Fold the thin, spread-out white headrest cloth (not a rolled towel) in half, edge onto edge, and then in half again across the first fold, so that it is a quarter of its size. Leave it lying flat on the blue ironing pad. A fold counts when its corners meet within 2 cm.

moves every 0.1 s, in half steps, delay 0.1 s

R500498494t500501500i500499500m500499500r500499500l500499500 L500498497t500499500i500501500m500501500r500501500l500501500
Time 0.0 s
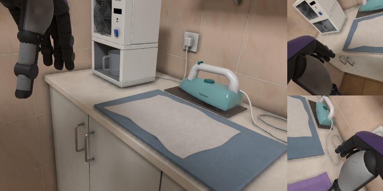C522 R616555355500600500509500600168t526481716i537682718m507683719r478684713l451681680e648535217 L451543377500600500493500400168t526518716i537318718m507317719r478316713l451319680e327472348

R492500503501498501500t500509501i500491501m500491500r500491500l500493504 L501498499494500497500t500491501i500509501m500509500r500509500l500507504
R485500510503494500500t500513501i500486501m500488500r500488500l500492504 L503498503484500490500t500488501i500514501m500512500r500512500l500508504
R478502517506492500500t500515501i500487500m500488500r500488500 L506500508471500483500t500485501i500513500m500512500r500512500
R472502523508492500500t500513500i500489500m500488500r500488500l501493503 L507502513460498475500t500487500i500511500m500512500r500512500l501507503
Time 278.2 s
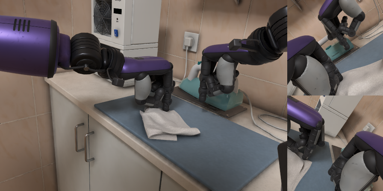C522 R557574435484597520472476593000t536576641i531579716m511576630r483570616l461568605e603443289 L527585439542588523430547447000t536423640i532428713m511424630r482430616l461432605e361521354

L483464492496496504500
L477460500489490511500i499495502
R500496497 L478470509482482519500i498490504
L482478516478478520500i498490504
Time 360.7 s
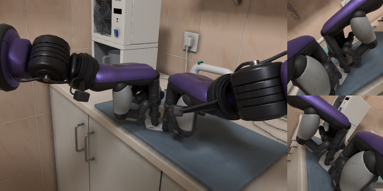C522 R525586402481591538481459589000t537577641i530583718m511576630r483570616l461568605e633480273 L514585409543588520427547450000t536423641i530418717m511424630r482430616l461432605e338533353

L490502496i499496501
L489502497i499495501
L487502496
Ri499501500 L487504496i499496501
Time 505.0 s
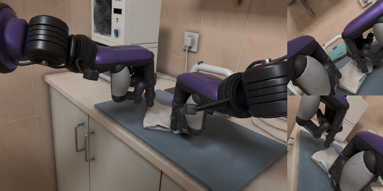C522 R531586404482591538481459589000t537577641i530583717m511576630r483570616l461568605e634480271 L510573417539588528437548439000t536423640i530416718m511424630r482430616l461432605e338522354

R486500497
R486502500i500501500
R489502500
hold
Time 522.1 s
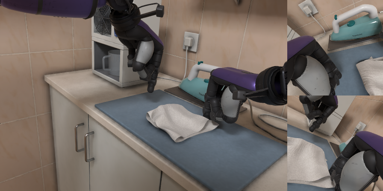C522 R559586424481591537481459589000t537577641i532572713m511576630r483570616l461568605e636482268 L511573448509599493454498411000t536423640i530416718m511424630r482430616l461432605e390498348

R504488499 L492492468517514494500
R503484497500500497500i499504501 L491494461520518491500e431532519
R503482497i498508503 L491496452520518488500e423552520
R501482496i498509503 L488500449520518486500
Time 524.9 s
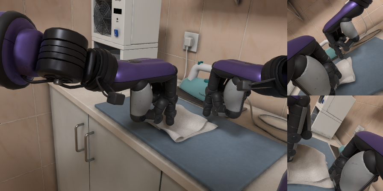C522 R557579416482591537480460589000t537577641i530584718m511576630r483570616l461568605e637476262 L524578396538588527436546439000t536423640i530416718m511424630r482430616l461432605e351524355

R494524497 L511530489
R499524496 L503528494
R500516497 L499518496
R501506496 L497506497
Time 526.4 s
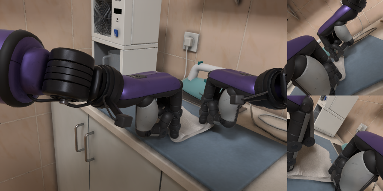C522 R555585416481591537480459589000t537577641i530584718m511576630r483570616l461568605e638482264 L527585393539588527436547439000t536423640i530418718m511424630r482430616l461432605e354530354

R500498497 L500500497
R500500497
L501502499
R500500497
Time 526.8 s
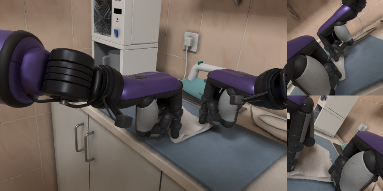C522 R555586416481591537480459589000t537577641i530584718m511576630r483570616l461568605e638483264 L527585393539588527436547439000t536423640i530415718m511424630r482430616l461432605e354530354

R500502497 L500500497i499500500
hold
L500502497
Ri500499499
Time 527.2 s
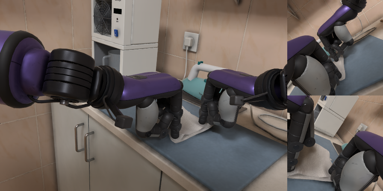C522 R555586416481591537480459589000t537577641i530584718m511576630r483570616l461568605e638483264 L527585393539588527436547439000t536423640i530415718m511424630r482430616l461432605e354530354

Ri501498499
Ri501495498 Li500501500
Ri501494498
Ri501493497
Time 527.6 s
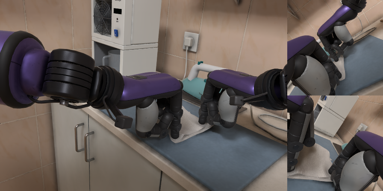C522 R555586416481591537480459589000t537577641i531583717m511576630r483570616l461568605e638483264 L527585393539588527436547439000t536423640i530415718m511424630r482430616l461432605e354530354

Ri501492497
Ri501492497
Ri501492497
R504500496i501493497 L504502493i500502499
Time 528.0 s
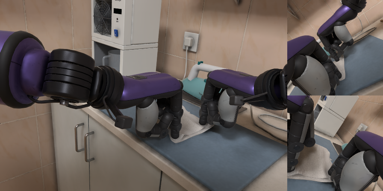C522 R555586416481591538480459589000t537577641i531577715m511576630r483570616l461568605e638483264 L527585393539588527436547439000t536423640i530415718m511424630r482430616l461432605e354530354

R511500491i501494497 L508502486
R514502488 L514502480
R515502487 L517502477
R514502488 L515502476i500503499
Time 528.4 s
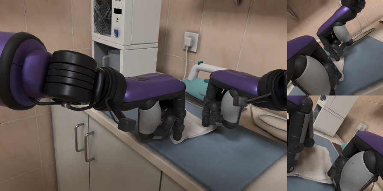C522 R557586415481591538480459589000t537577641i532573713m511576630r483570616l461568605e639483262 L529586391539588527436547439000t536423640i530416718m511424630r482430616l461432605e356530354

R515502487 L514502477i500503499
R515502487i501497499 L517502477
R517502488 L517500477i500503499
R511502491 L512502481i501504498
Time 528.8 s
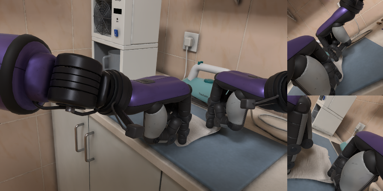C522 R560586413481591538481459589000t537577641i533572713m511576630r483570616l461568605e640484259 L532586387539588527436547439000t536423640i530418717m511424630r482430616l461432605e359531353

hold
R503504497i500497499 L501500496i501505498
Li501509497
Ri500498499 Li502510496
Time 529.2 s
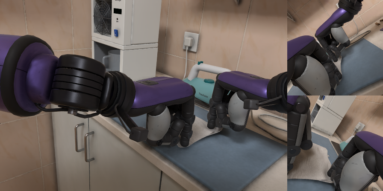C522 R560586413481591538481459589000t537577641i533572713m511576630r483570616l461568605e640484258 L533586385539588527436547439000t536423640i531420716m511424630r482430616l461432605e361531353

Ri500499499 Li501507497
Ri499499499 Li501507497
Ri499500500 Li500501499
hold
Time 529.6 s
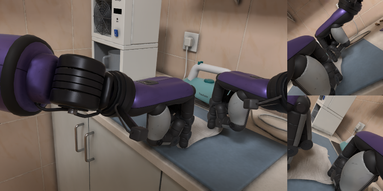C522 R560586412481591537481459589000t537577641i532573713m511576630r483570616l461568605e640483258 L534585385539588527436547439000t536423640i532426714m511424630r482430616l461432605e361531353

Li500499500
Li500501500
R504498499i499500500 L499496499
R504482499i499501500 L499480499i500503499
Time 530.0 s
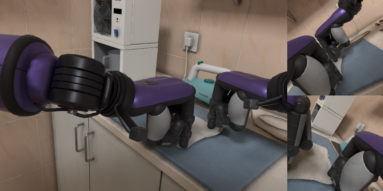C522 R560586412481591537481459589000t537577641i532573714m511576630r483570616l461568605e640483258 L533586385539588527436547439000t536423640i532425714m511424630r482430616l461432605e361531353

R503464500500498497500 L496462499499500501500
R499448504497492494500i499504502 L490444502497500506500i499493503
R496446513494486492500i498508504 L482442507496500510500i498490504
R497460520490480487500i498508503 L478456514490500513500i498491504
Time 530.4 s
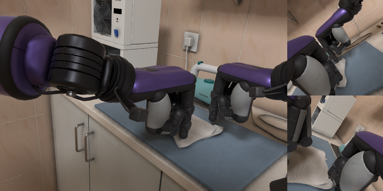C522 R560578413481591536476460588000t537577641i531577716m511576630r483570616l461568605e638476258 L532577385537589526435545438000t536423640i531423716m511424630r482430616l461432605e360525354

R498476523488478486500 L478472517489498514500
R498478525488476483500 L475476517490498516500
R495480526490476482500 L473476516490500516500
R491478527491476480500 L468474519490500516500
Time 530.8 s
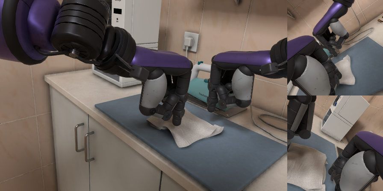C522 R560574418484595526457470585000t537577641i531581717m511576630r483570616l461568605e623452270 L526572389526594520432533435000t536423640i530417718m511424630r482430616l461432605e360511355

R488484527491476480500e394454598 L464478520490500516500
R488488527493478482500e414480586 L464484520490500516500
R490492524494482483500e435500576 L466486517492500514500
R492494520497486486500e457514561 L473490513495500511500
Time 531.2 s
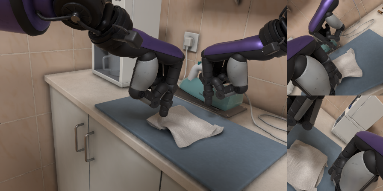C522 R558571424492598517438482576000t537577641i531581717m511576630r483570616l461568605e604439284 L517568393515598512428519433000t536423640i530417718m511424630r482430616l461432605e359501355

R493494516500490492500e474524550 L479494510497500509500
R496498504501494496500e485526538 L489498503497500506500
R500498500 L497498500500500503500
hold
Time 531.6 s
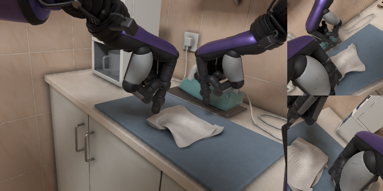C522 R557571427497599515431487571000t537577641i531581717m511576630r483570616l461568605e598439290 L513568396510599509427513433000t536423640i530417718m511424630r482430616l461432605e358497354

hold
hold
L499500499
hold
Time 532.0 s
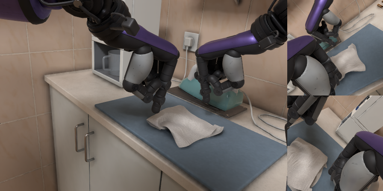C522 R557571427497599516432486572000t537577641i531581717m511576630r483570616l461568605e599439289 L514567395510599509427514433000t536423640i530417718m511424630r482430616l461432605e359497354

L499498499
hold
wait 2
Lt500499503i499495502m500500501
Lt499501525i498479505m499499516r500501506l500501501
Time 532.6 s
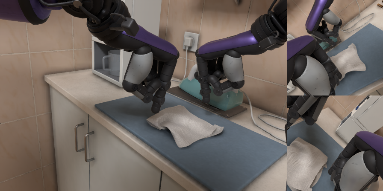C522 R557571427497599516432486572000t537577641i531581717m511576630r483570616l461568605e599439289 L513568396510599509427514433000t536423640i530417718m511424630r482430616l461432605e358497354

Lt495527564i500443508m497483552r499499538l501505521
Lt491575571i503420502m496435579r496458584l498487563
Lt492590544i504438497m496410567r496411587l492432581
Lt496565510i507468495m499424531r497393550l488388548
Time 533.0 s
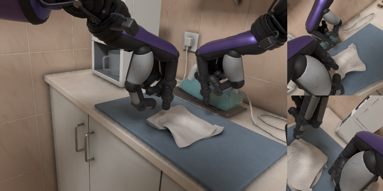C522 R557571427497599516432486572000t537577641i531581717m511576630r483570616l461568605e599439289 L513568396510599509427513433045t531452707i530359726m508403689r481426664l461437635e359497354

Lt499525497i505481495m501465504r500439511l494415511
Lt500508498m501479499r500475497l498456489
Lr500489498l500486493
Lm500491500
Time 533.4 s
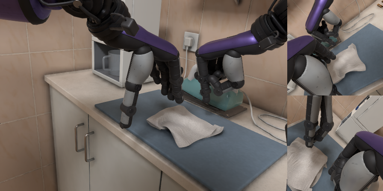C522 R557571427497599516432486572000t537577641i531581717m511576630r483570616l461568605e599439289 L513568396510599509427514433166t527517717i536324720m507326719r478326714l452328684e358497354

hold
Rt500501506i499511504m499500503 Ll500500501
Rt498495538i496538508m498503527r500498513l501499504
Rt494461570i499567507m497524562r499503549l501497533 Ll500499500
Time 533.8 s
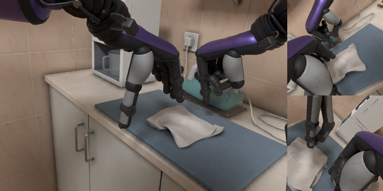C522 R557571427497599516432486572000t537577642i530583718m511576630r483570616l461568605e599439289 L513568396510599509427514433168t527519716i536322720m507317719r478316713l451319680e358497354

Rt491420566i502581499m497577579r496555589l497526573 Ll500499499
Rt493419535i506557496m498599556r494600579l487584576
Rt497447505i505527496m499577522r498594540l486607538
Rt499478496i506515496m500533502r501550505l495575501 Ll500501501
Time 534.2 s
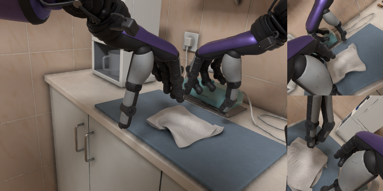C522 R557571427497599516432486572128t528504720i531668722m507648718r478623709l457598683e599439290 L513568396510599509427514433168t527519716i536322720m507317719r478316713l451320680e358497354

Rt499491497m500509499r501523497l501532490 Ll500499500
Rr500514498l502513493
hold
Rt500499500m500501500
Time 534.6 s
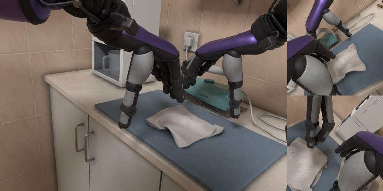C522 R557571427497599516432486572168t526482716i537682718m507682719r478681713l451676683e599439289 L513568396510599509427514433168t527519716i536322720m507317719r478316713l451319680e358497354

hold
hold
hold
hold
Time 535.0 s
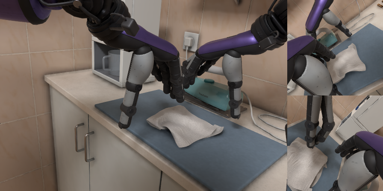C522 R557571427497599516432486572168t526481716i537683718m507683719r478684713l452677682e599439289 L513568396510599509427514433168t527519716i536322720m507317719r478316713l451319680e358497354

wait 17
Rt500509502i500493501m500497500r500497500l500496502e493524530 L500500497t500497501i501500500m500504500r500503500l500502501
R500498497t500517502i500484501m500488500r500489500l500489505 L503500497t500488502i501509500m500512500r500511500l501509505
Rt500516501i500486501m500488500r500489500l500489505e495526528 L504500499500500503500m500512500l500510505
R500498497499500499500t500511500i500489500m500488500r500489500l500489505e498528528 L504498499500498503500t500488500i500507498m500512500r500511500l500510505
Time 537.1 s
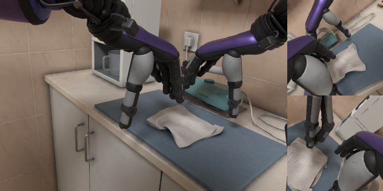C522 R557571427497599516432486572159t526491718i537673720m507678719r478679713l452669686e599440289 L514568396510599509427514433164t527514717i537326721m507322719r478321713l452324683e359497354

R500498497t500510500i500489500m500488500r500489500l499487502e498528528 L506498497500498503500t499490499i500508499m500512500r500511500l500511505
Rt500512500i500489500m500488500r500489500l499488502e495526528 L504498499t499490499i500511499m500512500r500511500l500511504
R497498497t500511500i500489500m500488500r500489500l500487500 L503500500501500501500t500488500i500513500m500512500r500511500l500511503
Rt500510500i500489500m500488500r500489500l500488500e498528528 L504500499501498501500t500487500i500513500m500512500r500511500l500512501
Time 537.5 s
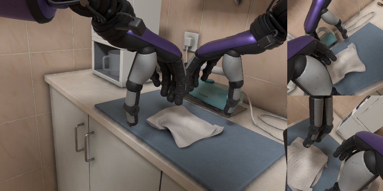C522 R557571427498599515432488572126t527507718i537657720m507661719r479663713l452650691e600441289 L515568396508599509427512432133t526498717i537339719m507339719r478337713l452342690e362496354

R499498499500500500500t500509500i500489500m500488500r500489500l500489500e499528527 L506500497500498503500t500487500i500514500m500512500r500511500l499507499
R500498497t500509500i500489500m500488500r500489500l500488500e498528528 L506500497t500489500i500513500m500512500r500511500
Rt500509500i500488500m500488500r500488500l500489500e498528528 L504500499503500503500t500489500i500512500m500512500r500511500l500507499
R499498499499500499500t500509500i500488500m500488500r500488500l500496500e498528528 L503502500t500489500i500512500m500512500r500512500l500511500
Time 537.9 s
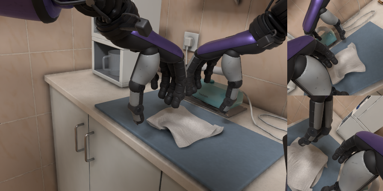C522 R557571427498599515432488572099t527519718i537643720m507646719r479649713l452635691e602442289 L516568396506599509428510432101t526483717i537357719m507354719r478351713l452355691e364495354

R497498497t500509500i500488500m500488500r500488500l500497500e496528530 L504500499500500503500t500490500i500512500m500512500r500512500l500511500
Rt500510500i500488500m500488500r500488500e495526528 L504500499t500490500i500512500m500512500r500512500l500511500
Rt500510500i500494500m500489500r500488500 L506500500500498503500t500491500i500511500m500512500r500512500l500511500
R500498497500502500500t500510500i500496500m500495500r500495500e498528528 L506502497t500491500i500511500m500512500r500513500l500511500
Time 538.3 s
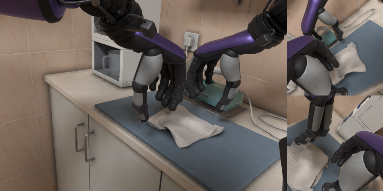C522 R556571427499599514432489572072t527531718i537627720m507630719r479633713l452628691e603443289 L516569397504600509428509432072t526470717i537373719m507370719r478366713l452369691e366495353

Rt500504500m500497500r500495500e496528530 L506500497501500501500t500491500i500511500m500512500r500513500l500512500
R499496499499500501500t500499500m500499500 L504500499501500501500t500490500i500510500m500512500r500513500l500505500
Rt500503499i500498499m500498499e496530530 L506502500501500501500t500490500i500504500m500505500r500506500l500506500
R499498499499500499500t500503500i500500499m500499500e498530528 L506502500501500501500t500490500i500503500m500504500r500506499
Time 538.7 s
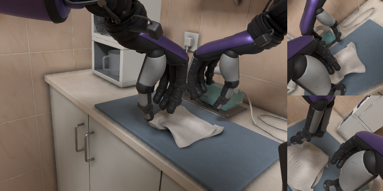C522 R556571427498599513432489573059t527538718i537623720m507624719r479625713l452627691e604444289 L517570397502600509428508431045t526458718i537387719m507386719r478383713l452383691e369494353

Ri500501500e498530528 L506502497501500504500t500499500m500501500
L506500497t501493498i500506499m500504499
R499498496500500500500i500500501e499530527 L507500498t500499500i499500500m499500500
Re499532530 L504500501501500501500t501492498i500503499m500502499
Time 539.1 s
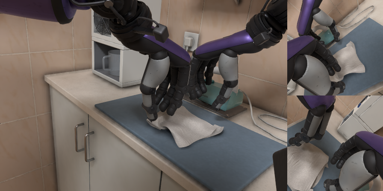C522 R556572427499599512432490573056t527541718i537624719m507623719r479624713l452627691e605445289 L519571397499600509428506431034t526450717i537391719m507390719r478389712l451386691e372494352

R499500499 L504502501500500503500t499501501i500498500m500499500
R497498497499500501500e495530531 L506502500500500503500t500499500i500501500m500501500
R497498497497500500500e496532530 L506502497t500494499i500503500m500502500
Re496530530 L506502497501500501500t500500501i500498500m500499500
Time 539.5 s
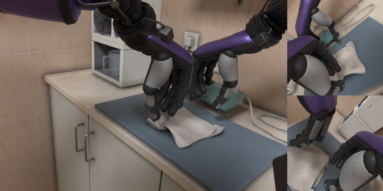C522 R556572427499599511432491573056t527541718i537623720m507623719r479624713l452627691e606447289 L520571398498600509428505431030t527447717i537392719m507391719r478389712l451386691e375494352

L504502499t500495500i500501500m500501500
R499496499500500500500 L506502500500498503500t499503502i500497501m500498501
L506502500t500502501
R499498499499500499500 L507502498501500501500
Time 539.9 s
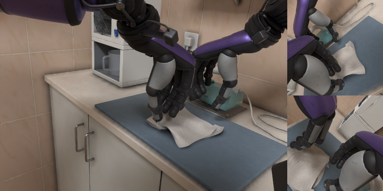C522 R556572427499600510432492573056t527541718i537623720m507623719r479624713l452627691e606448289 L521572398496599509428503431025t527443717i537392719m507391719r478389712l451386691e377494351

R497498497 L506502497503502503500t500501500i500499500
Re493528530 L504502499
R500498497497500500500 L506502500501500501500
Re496534530 L506504500
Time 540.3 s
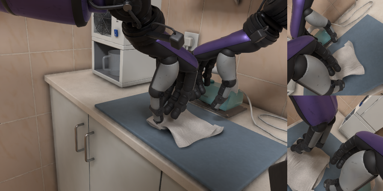C522 R555572427500600509432493573056t527541718i537623720m507623719r479624713l452627691e606448290 L522573398494599510428502431030t526446718i537390719m507390719r478389712l451386691e380494350

R497498500 L506504500500500503500
R499500496 L504502499
R497498497500500500500 L507500498501500501500
L503502500
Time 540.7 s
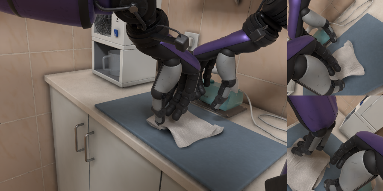C522 R555572427499600508432494573056t527541718i537623720m507623719r479624713l452627691e606449290 L524574399492599509428501431030t526446718i537390719m507390719r478389712l451386691e383494350

R499498499499500499500 L503504500501500501500
L503504500
L504502499
R499498496500500500500 L503500497501500501500
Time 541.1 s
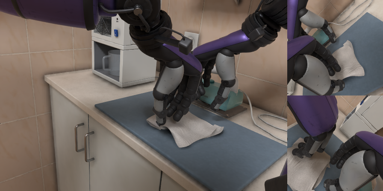C522 R555573427500600507432495573056t527541718i537623720m507623719r479624713l452627691e606449291 L524575400491599510428500431030t526446718i537390719m507390719r478389712l451386691e385495349

hold
R500498497
hold
hold
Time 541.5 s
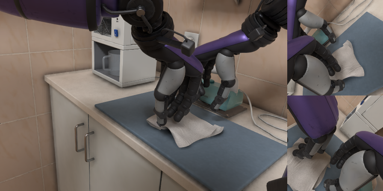C522 R555573427500600506432495573056t527541718i537623720m507623719r479624713l452627691e606449291 L525576400490599510428500431030t526446718i537390719m507390719r478389712l451386691e386495349

hold
hold
R499496496 L500496497
hold
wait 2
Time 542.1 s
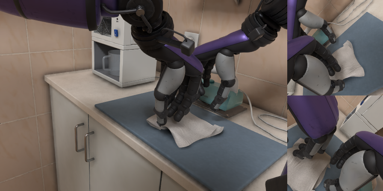C522 R555573427500600507432495573056t527541718i537623720m507623719r479624713l452627691e606449291 L525575400490599510428500431030t526446718i537390719m507390719r478389712l451386691e386495349

hold
L499508496501498499500
L497518494501498496500
L497530494501500496500e493554507
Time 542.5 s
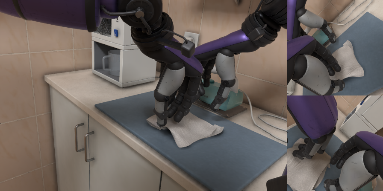C522 R555573427500600506432495573056t527541718i537623720m507623719r479624713l452627691e606449291 L525577399491599511428501430030t526446718i537390719m507390719r478389712l451386691e386495349

L497534497503500497500e496574507
L499530499e503560503
L499520499e506538500
hold
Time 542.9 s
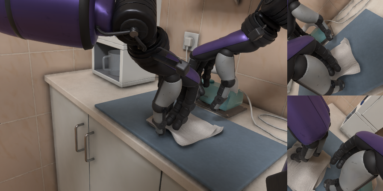C522 R555573427500600506432495573056t527541718i537623720m507623719r479624713l452627691e606449291 L525583400493599512428504430030t526446718i537390719m507390719r478389712l451386691e383504350

L499500496
hold
hold
hold
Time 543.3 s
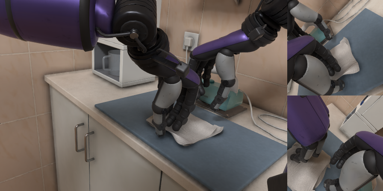C522 R555573427500600506432495573056t527541718i537623720m507623719r479624713l452627691e606449291 L525584399493599512428503430030t526446718i537390719m507390719r478389712l451386691e383504350

hold
L500500497
hold
hold
L499502499
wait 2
Li501500500
hold
L500500497t500495500i500504500m500505500r500503500l500505500
L501500499t500494500i500505500r500504500l500506500
L503500500i499505500m500506500r500504500l500506500
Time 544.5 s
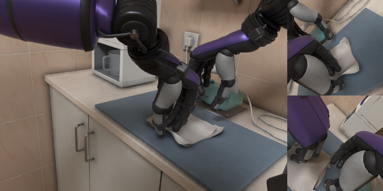C522 R555573427500600506432495573056t527541718i537623720m507623719r479624713l452627691e606449291 L525584399493599512428503430025t526444718i537392720m507393720r478391712l451389691e384505350

L503500503t500494500i500506500m500506500r500504500l501506500
L503500503t500495500i500506500m500506500r500504500l501506500
L504500501t500495500i500506500m500506500r500504500l500506500
L504500501t500495500i500506500m500506500r500504500l500506500
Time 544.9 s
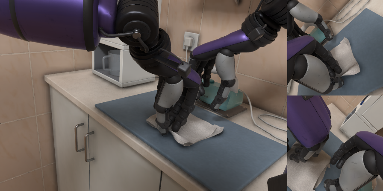C522 R555573427500600507432495573056t527541718i537623720m507623719r479624713l452627691e606449291 L526584401493599512428503430011t526437718i537399720m507400720r478396712l452397691e385505350

L504502501t500495500i500507500m500506500r500504500l500506500
L504502501t500494499i500507499m500506499r500504500l500506500
L503502500t500494499i500507499m500506499r500504500l500506500
L503502500t500495500i500507500m500505500r500504500l500505500
